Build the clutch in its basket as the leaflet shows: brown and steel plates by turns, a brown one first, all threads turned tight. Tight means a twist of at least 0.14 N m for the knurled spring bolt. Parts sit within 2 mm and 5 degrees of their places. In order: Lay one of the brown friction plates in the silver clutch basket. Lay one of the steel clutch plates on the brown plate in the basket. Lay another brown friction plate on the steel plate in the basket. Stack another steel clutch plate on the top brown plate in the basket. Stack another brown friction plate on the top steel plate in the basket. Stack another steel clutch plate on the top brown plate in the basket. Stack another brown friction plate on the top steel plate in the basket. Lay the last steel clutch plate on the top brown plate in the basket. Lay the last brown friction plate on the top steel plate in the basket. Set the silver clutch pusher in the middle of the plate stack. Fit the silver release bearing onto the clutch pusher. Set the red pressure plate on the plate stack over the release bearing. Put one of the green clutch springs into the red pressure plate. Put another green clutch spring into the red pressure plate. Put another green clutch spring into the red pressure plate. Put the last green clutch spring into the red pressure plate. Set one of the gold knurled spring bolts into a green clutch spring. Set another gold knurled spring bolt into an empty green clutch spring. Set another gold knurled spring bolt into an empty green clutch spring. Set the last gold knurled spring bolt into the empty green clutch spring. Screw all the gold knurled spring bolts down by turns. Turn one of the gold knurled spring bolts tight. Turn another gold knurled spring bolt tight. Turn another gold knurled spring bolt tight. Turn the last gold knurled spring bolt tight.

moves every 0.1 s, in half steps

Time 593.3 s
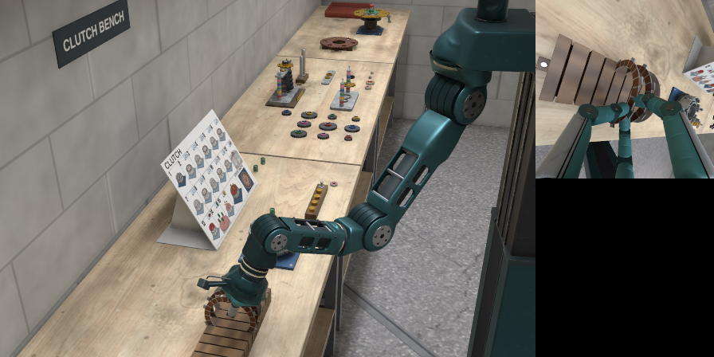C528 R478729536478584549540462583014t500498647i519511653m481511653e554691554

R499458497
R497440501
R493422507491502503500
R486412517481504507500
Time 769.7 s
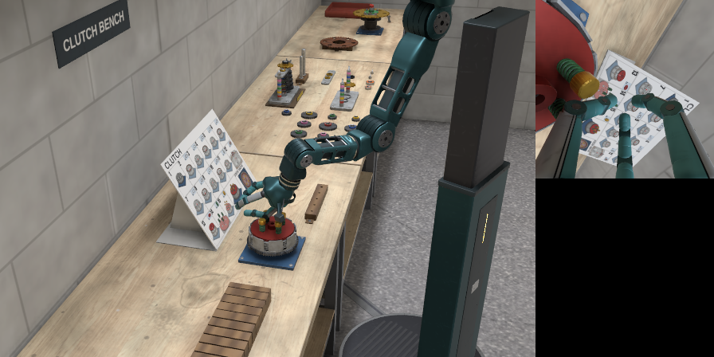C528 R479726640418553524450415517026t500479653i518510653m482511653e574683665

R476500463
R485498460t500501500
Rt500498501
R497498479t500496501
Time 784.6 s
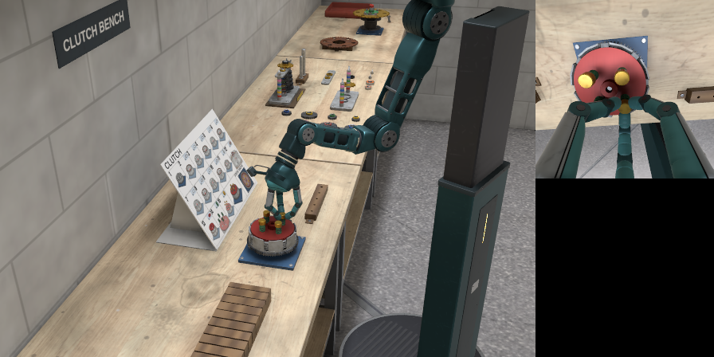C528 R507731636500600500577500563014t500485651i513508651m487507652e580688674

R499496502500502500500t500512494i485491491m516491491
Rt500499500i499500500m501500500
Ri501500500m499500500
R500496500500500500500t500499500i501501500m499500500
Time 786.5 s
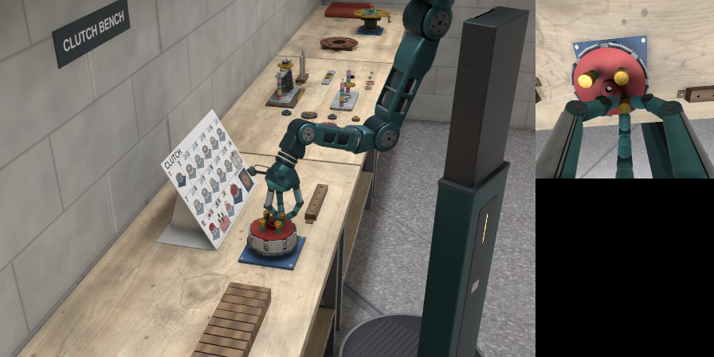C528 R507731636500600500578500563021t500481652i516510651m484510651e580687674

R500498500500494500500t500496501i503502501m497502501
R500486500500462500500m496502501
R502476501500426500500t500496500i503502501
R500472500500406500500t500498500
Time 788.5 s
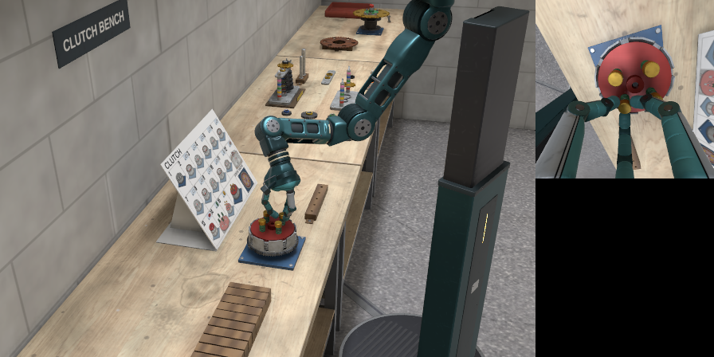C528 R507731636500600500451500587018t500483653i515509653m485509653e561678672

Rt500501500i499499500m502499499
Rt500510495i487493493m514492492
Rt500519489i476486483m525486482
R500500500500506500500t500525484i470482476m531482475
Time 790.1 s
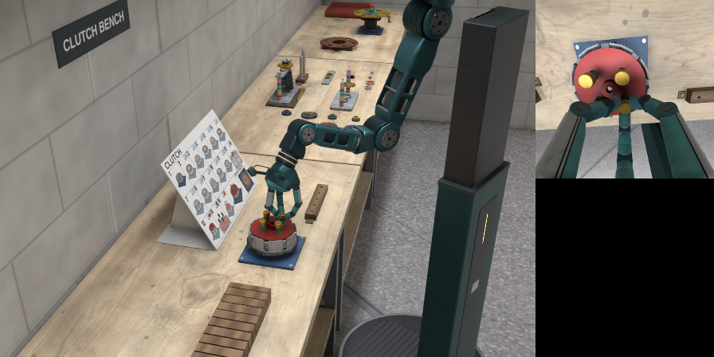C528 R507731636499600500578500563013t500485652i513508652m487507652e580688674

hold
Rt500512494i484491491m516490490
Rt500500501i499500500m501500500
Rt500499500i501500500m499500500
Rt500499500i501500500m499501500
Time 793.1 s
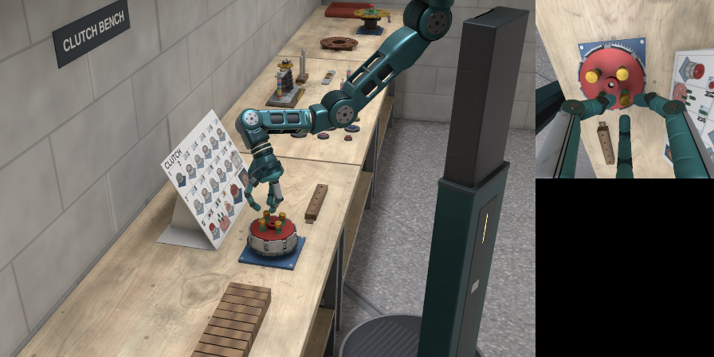C528 R496726640500600500437500577031t500476652i521512653m479512652e549667671

hold
R500504500t500503500i497498500m502499500
R500516500t500505500i495497500m504498500
R500528500t500505500
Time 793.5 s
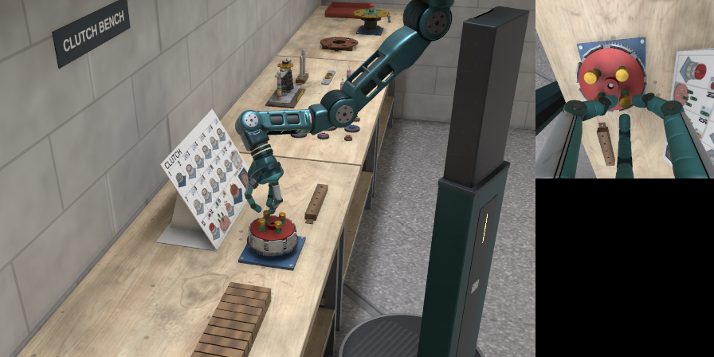C528 R496728640500600500437500578025t500480652i518510653m482511652e549666671

R502526501t500505500i495497500m504498500
R499518502t500505500i495497500m504498500
Rt500505500i495497500m504498500
R500504500t500499500i499500499m504498500
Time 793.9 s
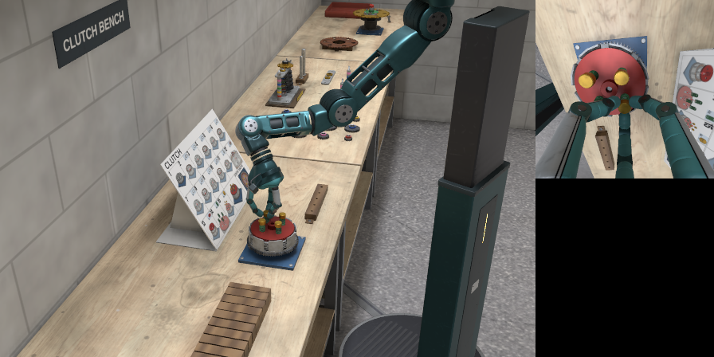C528 R496731640500600500437500578017t500484653i514508654m485509653e548666671

Rt500506497i492496496m506496497
Rt500516492i480489488m518490489
Rt500524486i471483479m527484480
R500500500500506500500t500520489i476486483m522487484
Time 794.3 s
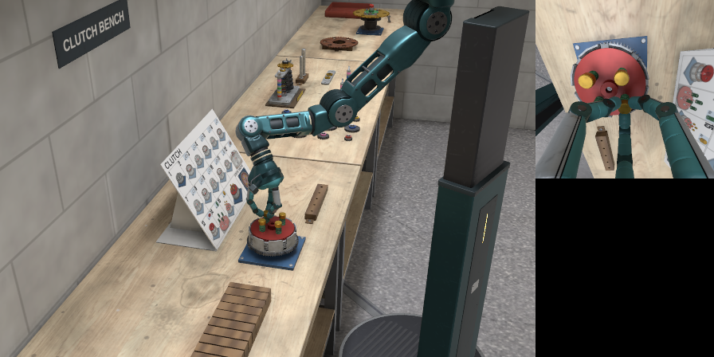C528 R496731640500600500437500578014t500485652i513507652m486508652e548666671

R501500503500536500500t500518490i478487485m521488486
R501500503500568500500
R501500503500584500500t500519490i476486484m522487485
R502500501500588500500t500521488i474485481m525485482
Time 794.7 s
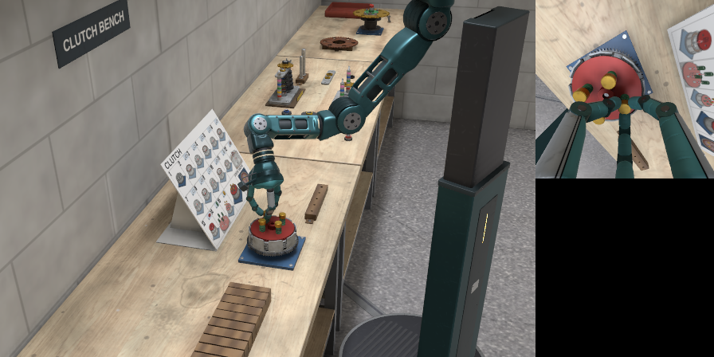C528 R496731640500600500471500596014t500485652i513507652m486508652e555673673

R502500501500590500500t500523486i471483478m527484479
R502500501500590500500t500525485i470482477m529483478
R502500501500590500500
R502500501502590501500t500524485
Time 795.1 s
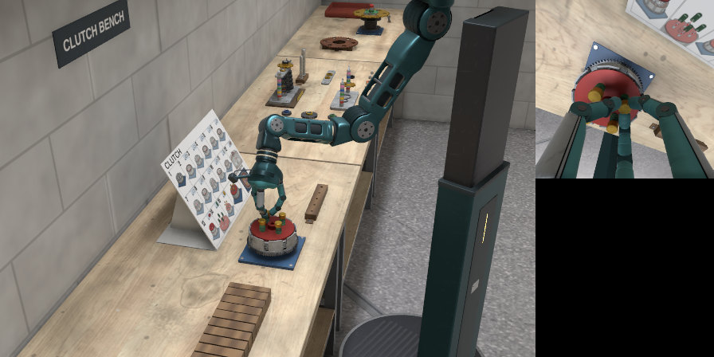C528 R496731640501600500540500592013t500485652i513507652m487508652e565680675

R502500501502590501500
R502500501500584500500
R502500501499554502500
R500500500499522502500
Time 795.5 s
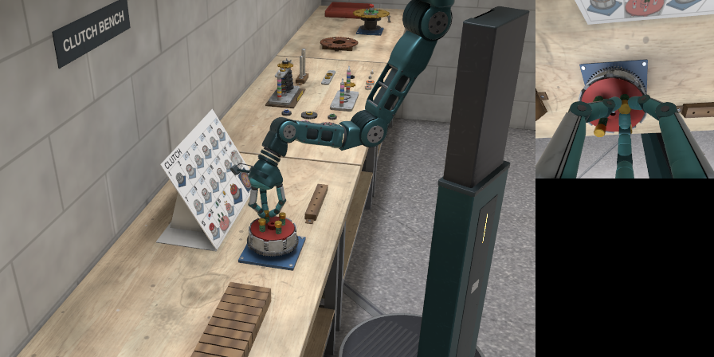C528 R496731640500600499577500564013t500486652i513507652m487508652e571683674

hold
Rt500522488i473484480m526485481
Rt500517491i478487485m521488486
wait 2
Rt500509496i488493494m511493494
R500498500t500501500i499500500m501500500
Rt500499500i501500500m499500500
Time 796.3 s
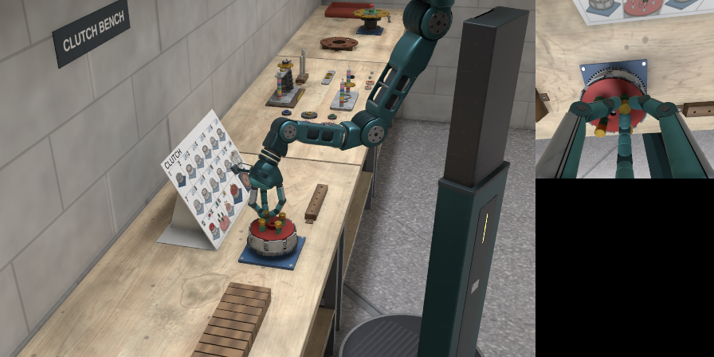C528 R496731640500600499578500563016t500484653i514508653m486508652e571683674

Rt500499499i501501499
Rt500498499i501501499m499501499
Rt500498499i502501499m498501499
Rt500498500i502501500
Ri502501500
Rt500499501m499500501
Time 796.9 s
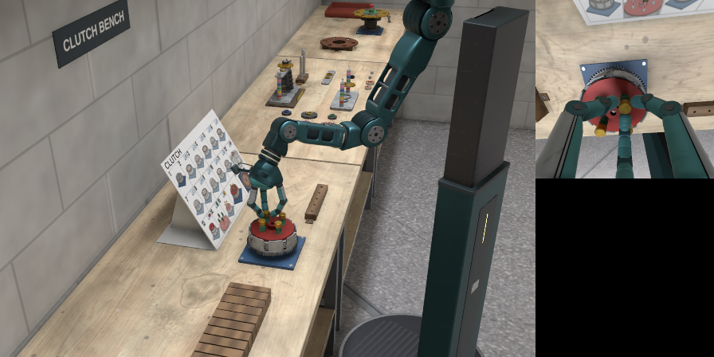C528 R496731640500600499578500563023t500481652i517510652m483510652e571684674

hold
Rt500499500
hold
R502500501
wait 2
R500490500501466498500t500497500i503502500m497502500
R500480500500432500500
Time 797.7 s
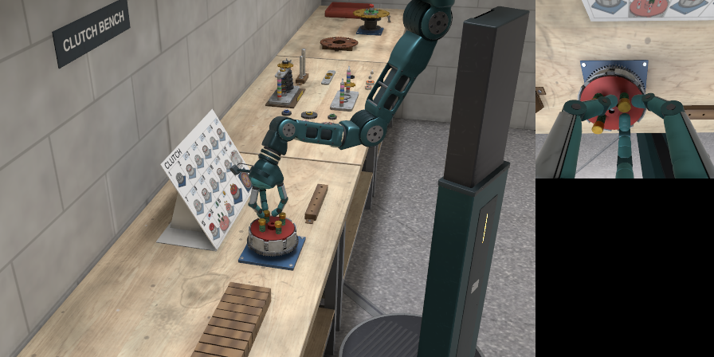C528 R496731640500600500573500569026t500479652i518510652m482510652e570683674

R497476501500412500500
R500482500500410500500
R498486499500412500500
R500490500498412499500
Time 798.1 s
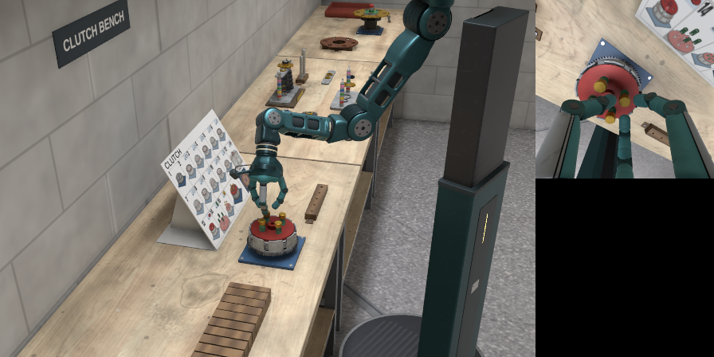C528 R496726640500600500511500599031t500477652i520512652m479512652e562679674

R500494500498412499500
R500498500500412500500
R498500499500412500500
R498500499500416500500
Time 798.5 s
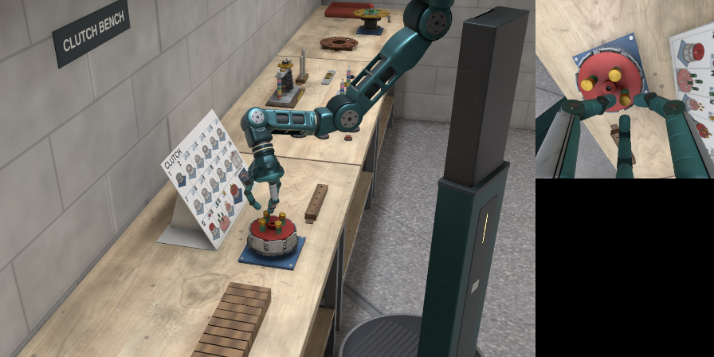C528 R496726640500600500451500587031t500477652i521512652m479512652e553671673

R500498500500446500500
R500498500500478500500
hold
hold
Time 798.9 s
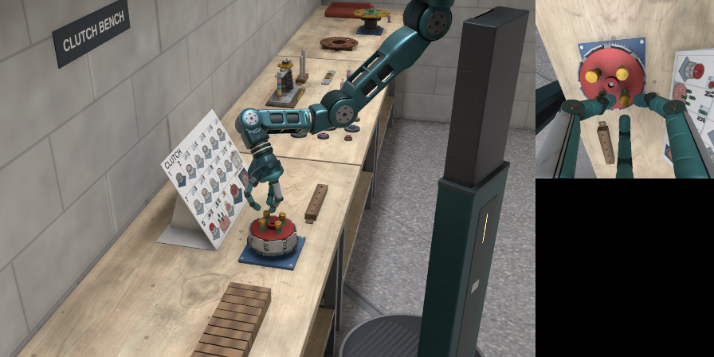C528 R496726640500600500437500578031t500477652i521512652m479512652e549666671

R502516501t500502500i498499500m502499500
R500530500t500504500i496498500m504498500
R500530500t500504500m504498500
R498518499t500504500i496498500m504497500
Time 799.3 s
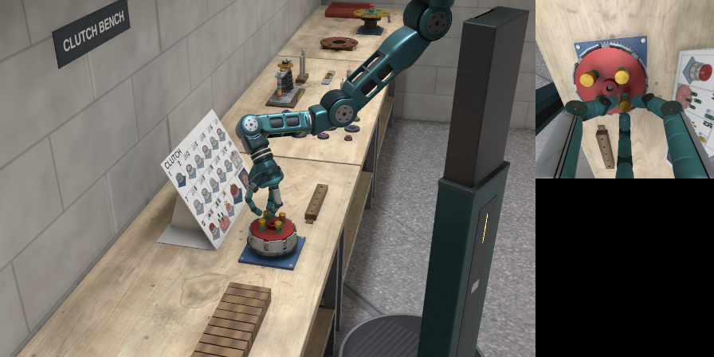C528 R496731640500600500437500578023t500481652i517510652m483510653e548666671

R500508500t500504500i496498500m504497500
Rt500504500i496498500m504497500
Rt500504500i496498500m505497500
Rt500504498i495497497m506497497
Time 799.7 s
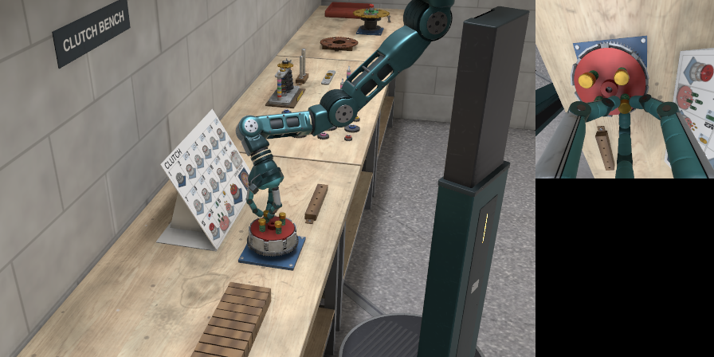C528 R496731640500600500437500578017t500483653i515509653m485508653e548666671

Rt500513493i483490490m517490489
R500502500500506500500t500522487i473484480m527484479
R500500500500534500500t500524485i470483477m530483476
R500498500500566500500m529483477
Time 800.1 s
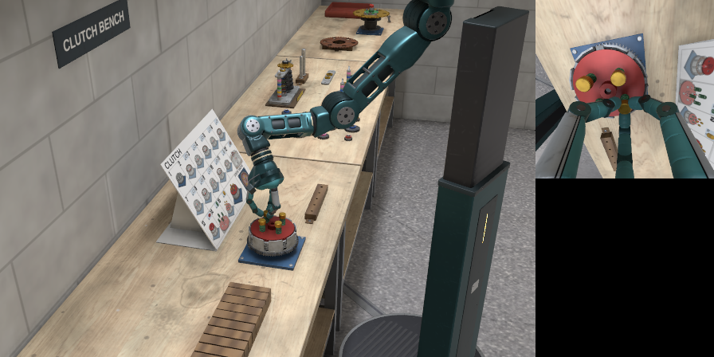C528 R496731640500600500450500587014t500485651i513507652m487507652e550668671

R500498500500586500500t500523486i472484478
R500498500500590500500
R502498501500590500500
R502498501502590501500
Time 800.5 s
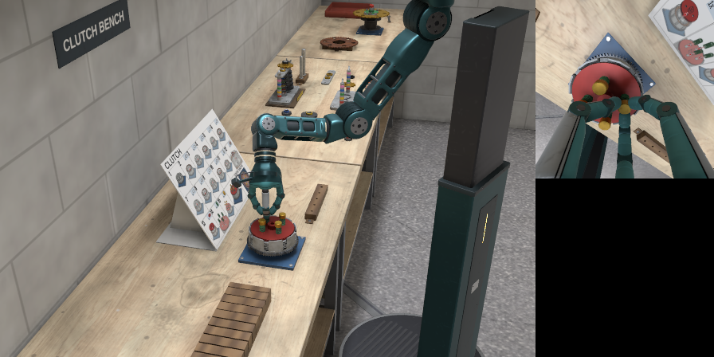C528 R496731640501600500511500599014t500485651i513507651m487507652e560677674

R500498500502588501500
R502498501499588502500
R502498501499588502500
R500498500500584500500
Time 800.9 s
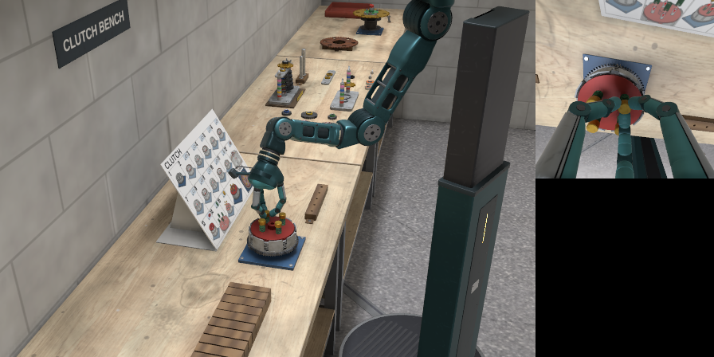C528 R496731640500600500566500575013t500485651i513507651m487507652e569683674

R500498500500556500500
hold
hold
hold
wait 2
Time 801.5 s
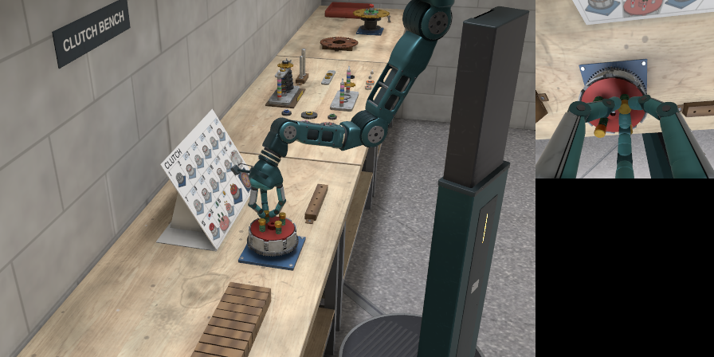C528 R496731640500600500577500563013t500485651i513507651m487507652e571684673

hold
R500496500
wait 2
Rt500512494i485491491m516491491
Rt500499500i499500500m501500500
Ri501500500m499500500
Rt500499500i501501500m499501500
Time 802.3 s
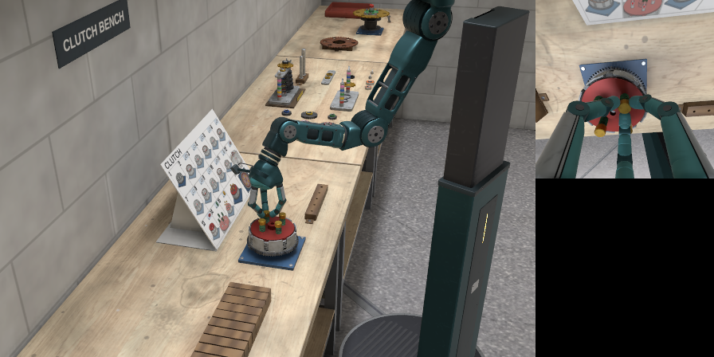C528 R496731640500600500578500563018t500483652i515509652m485509653e571683673

R500498500t500499499i501501499m499501499
Rt500498499
hold
Rt500500501
Rt500501500
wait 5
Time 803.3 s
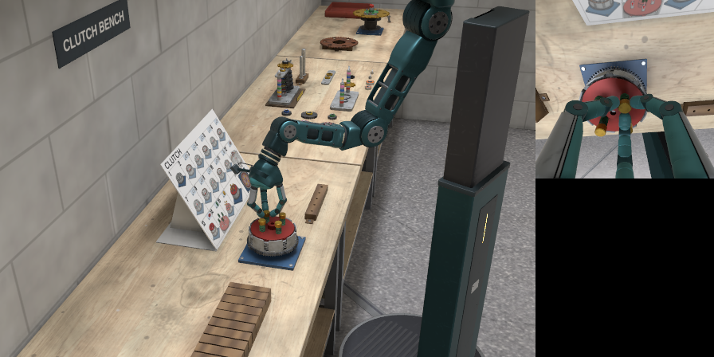C528 R496731640500600500578500563020t500482651i516509651m484509652e571683673

R500502500
hold
hold
hold
R502490501500466500500t500496500i504502500m496502500
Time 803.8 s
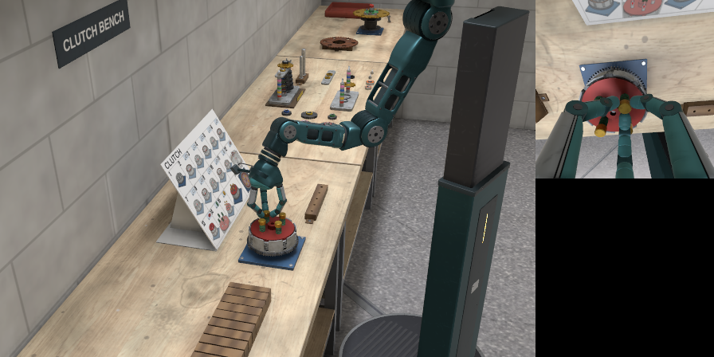C528 R496731640500600500578500563020t500482651i516509651m484509652e571683673

R502480501500430500500t500495501i504502501
R499476502500412500500i504502501m496502500
R499482502500412500500t500498501
R497486501500412500500
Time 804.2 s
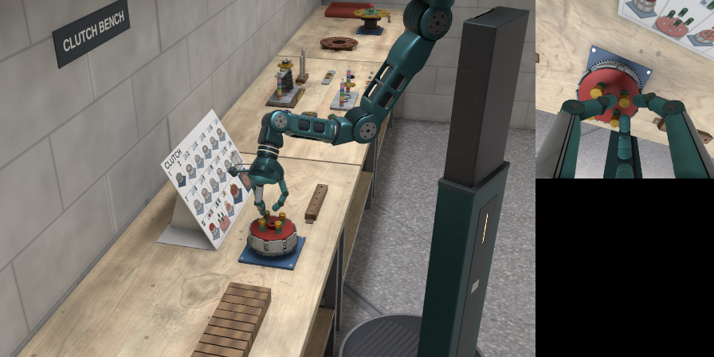C528 R496727640500600500534500594029t500477652i520511652m480512652e565680674

R498490499498410499500t500499500
R498494499498410499500
R500498500500412500500
R500498500500412500500
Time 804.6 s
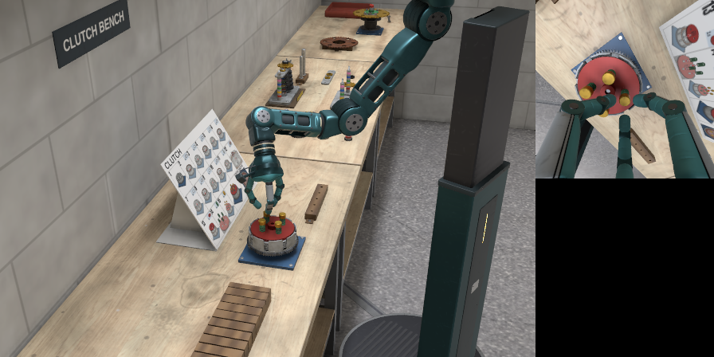C528 R496726640500600500472500596030t500476652i520512652m480512652e555673673

R500498500500418500500
R500498500500446500500
R500500500500478500500
hold
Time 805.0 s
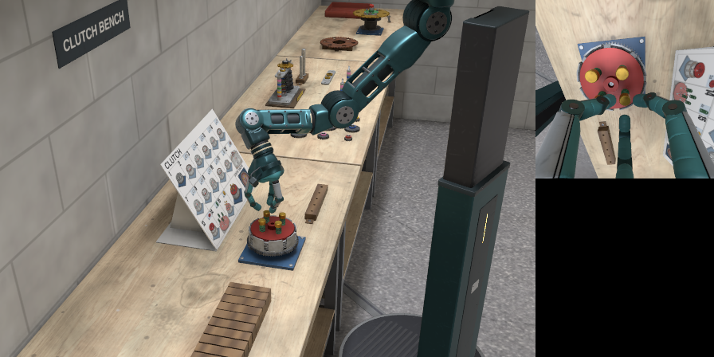C528 R496726640500600500437500578030t500476652i520512652m480512652e549667671

R500500500500500500500
R500500500
hold
hold
hold
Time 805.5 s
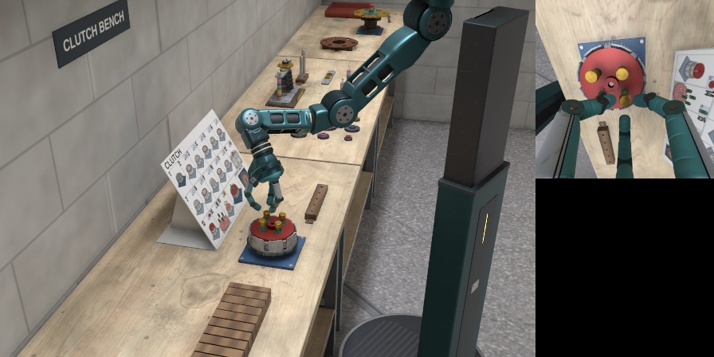C528 R496726640500600500437500578030t500476652i520512652m480512652e549667671

R500514500t500504500i496498500m503498500
R500528500
R502528501t500504500i496498500
R500518500t500504500i496498500m503498500
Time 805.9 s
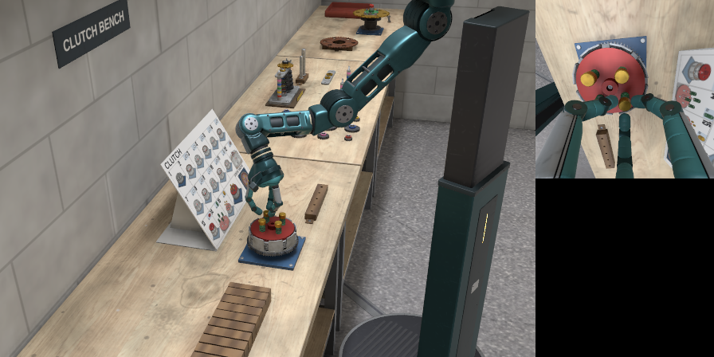C528 R496730640500600500437500578023t500480652i517510652m482510652e548666671

R500510500t500504500i496498500m503498500
Rt500504500i496498500m503498500
Rt500499500i501500500m503498500
Rt500501500i498499499m501500500
Rt500510495i486492492m512493493
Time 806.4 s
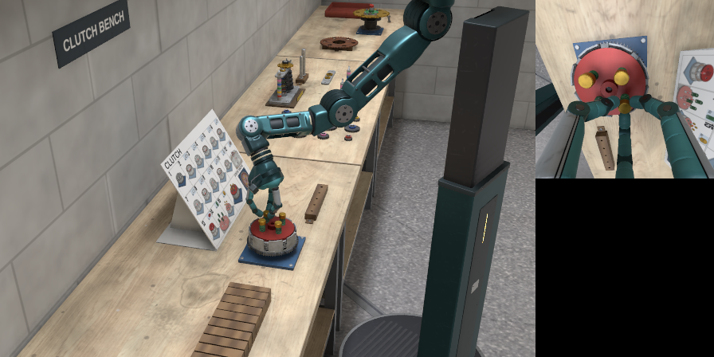C528 R496731640500600500437500578018t500482653i515509653m485509653e548666671

R500500500500506500500t500518491i477487486m520488487
R500500500500534500500t500518490i477487485m521488486
R502500501500566500500t500517491m520489487
R502498501500586500500t500518490m521488486
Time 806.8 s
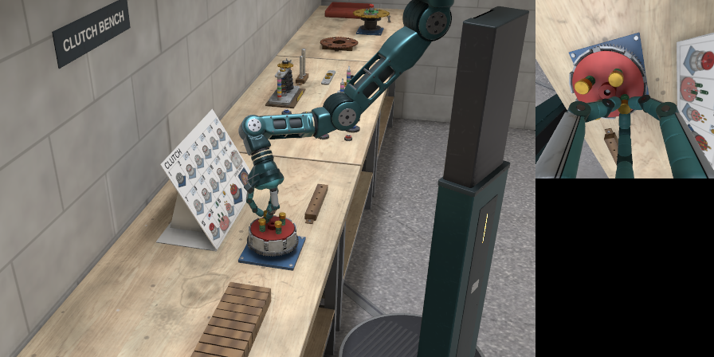C528 R496731640500600500456500590014t500485652i513507652m486508651e552670672

R502498501500590500500t500520489i475485482m524486484
R502498501500590500500t500522487i472483479m526485481
R502498501500590500500t500523486i471483477m528484479
R502498501500592500500
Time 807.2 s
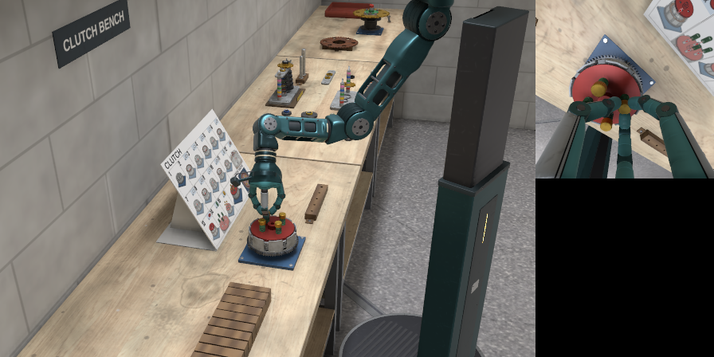C528 R496731640501600500517500599014t500485651i513507652m487508651e562679675

R502498501502592501500
R502498501502592501500
R502498501501586503500
R500498500499556502500
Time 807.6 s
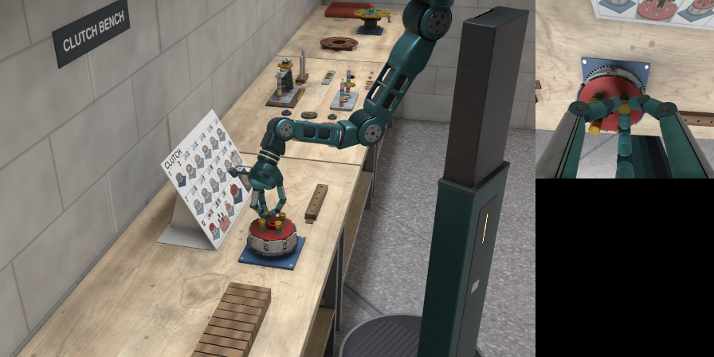C528 R496731640501600500566499575014t500485651i512507652m487508651e570683674

hold
hold
R500498500502504501500
hold
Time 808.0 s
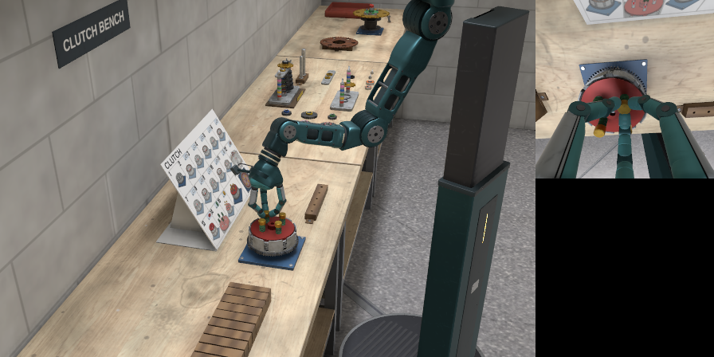C528 R496731640500600500577500564013t500485651i512507652m487508651e571684674

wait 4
R500496500
hold
Ri472483478
hold
R500496500500502500500
Rt500512494i485490491m515491491
Rt500501500i499500500m501500500
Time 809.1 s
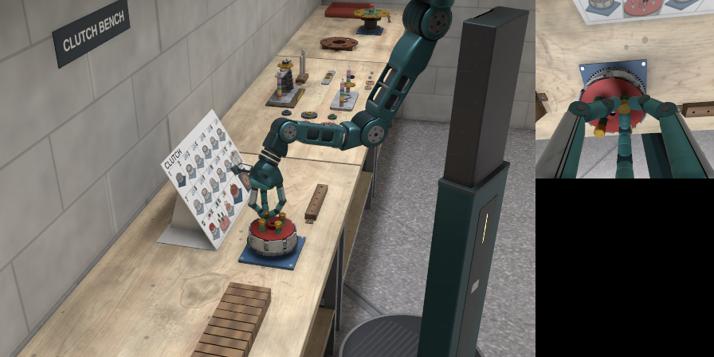C528 R496731640500600500577500564014t500485652i513507652m487508651e571684673

Rt500499500i501500500m499500500
Rt500499500i501501500m499501500
Rt500499499i501501499m499501499
Rt500499499
hold
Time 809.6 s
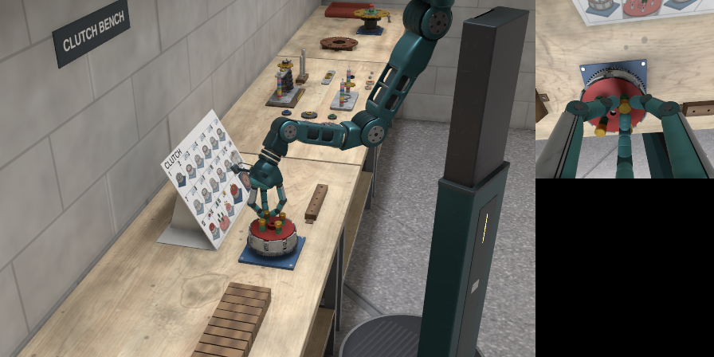C528 R496731640500600500578500563020t500482651i515509652m484509651e571683673

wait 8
R500502500t500499501i502501501m500500501
Rm499501501
Rt500498501
Ri501501500
R500498500500494500500t500497500i503502500m497502500
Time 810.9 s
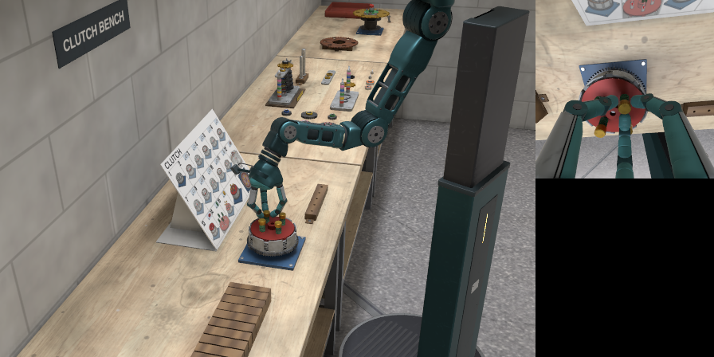C528 R496731640500600500578500563023t500480652i517510652m483510652e571683673

R500490500503464502500t500497500i504502500m496502500
R500480500506430502500t500497500
R498478492508410503500
R496482483508406503500
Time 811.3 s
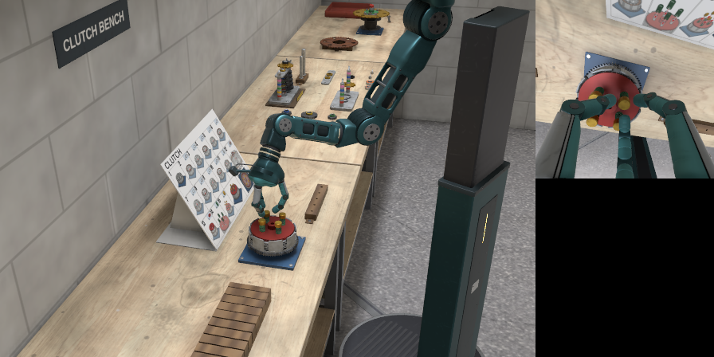C528 R496728639498600504547498588031t500476652i521512652m479512652e567681673

R493486474507406504500
R492488469507406504500
R489494465508406503500
R489498465508406503500
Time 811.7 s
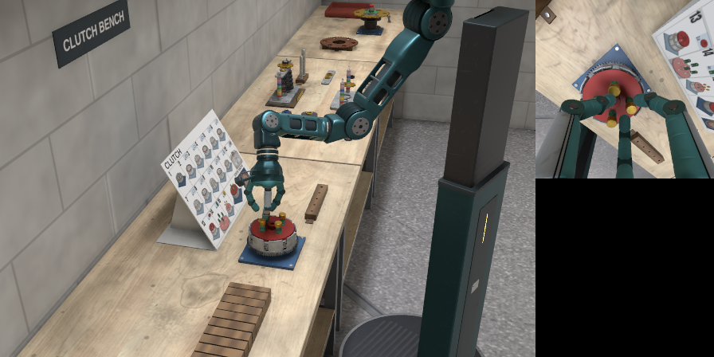C528 R494726633492599506482493598032t500476652i521512652m479512652e558674669

R491498470508406503500
R495498478507414504500
R499498487503444502500
R500500496
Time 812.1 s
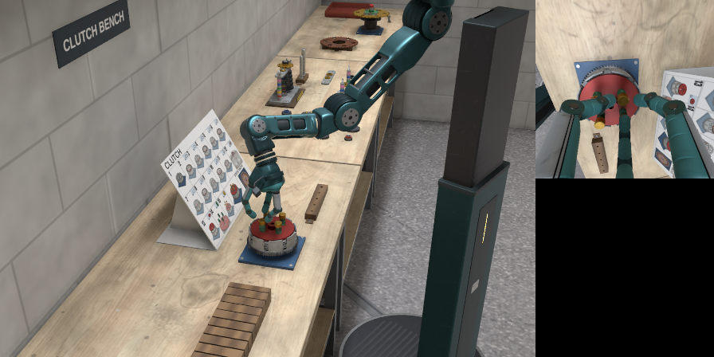C528 R493726628487599504433488573032t500476652i521512652m479512652e550666664

R500500500500496500500
hold
hold
hold
hold
